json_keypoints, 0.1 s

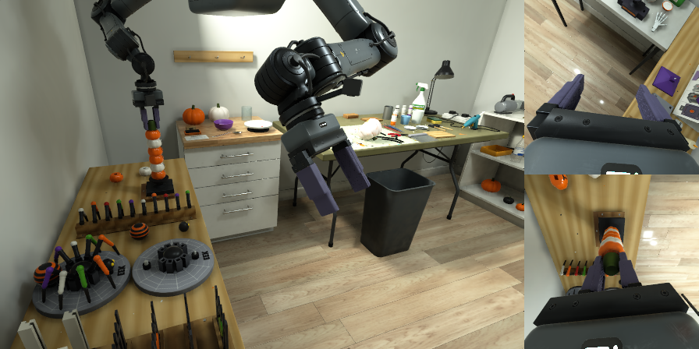R 232 -191 1012, 0 0 -100, -99 16 0, 28. L 236 631 1086, -9 64 -77, 99 14 0, 94. Base. Camera 592 852 1297, -59 -69 -42, -77 64 2
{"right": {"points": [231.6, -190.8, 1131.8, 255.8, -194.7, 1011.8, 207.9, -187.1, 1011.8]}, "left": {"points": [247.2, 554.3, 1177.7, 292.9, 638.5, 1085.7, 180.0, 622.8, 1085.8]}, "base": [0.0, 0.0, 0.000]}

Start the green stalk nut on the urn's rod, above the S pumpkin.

{"right": {"points": [231.3, -189.8, 1129.8, 247.0, -201.4, 1009.9, 215.9, -178.4, 1009.8]}, "left": {"points": [246.8, 554.8, 1177.8, 292.5, 639.0, 1085.8, 179.6, 623.3, 1086.0]}, "base": [-0.1, 0.0, 0.000]}
